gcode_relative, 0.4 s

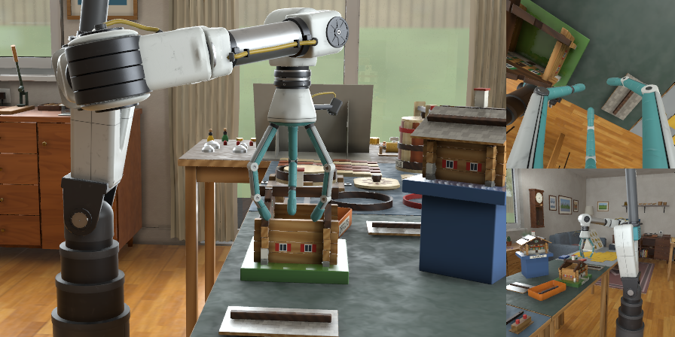R 424 -311 143, 1 -1 -100, -3 -100 1, 59, tips 0 -20 200, 38 22 200, -38 22 200. Base. Camera 432 -1606 425, -5 99 -16, 100 6 1

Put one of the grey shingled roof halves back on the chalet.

G91 G1 X-6.0 Y-78.6 Z-46.6 A0.4 B0.2 C-0.5 S59.2
